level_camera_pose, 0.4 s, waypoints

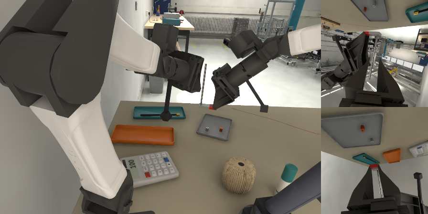R 199 313 615, -64 73 24, -29 6 -95, 19. L 115 246 598, 71 33 63, -66 -2 75, 26. Camera 425, 2 47 88, 100 -3 0
R550578404436573524471506405019 L529561399571533563434498575026

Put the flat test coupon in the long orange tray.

R549579402435571527460498408009 L531562401575527560437499578026
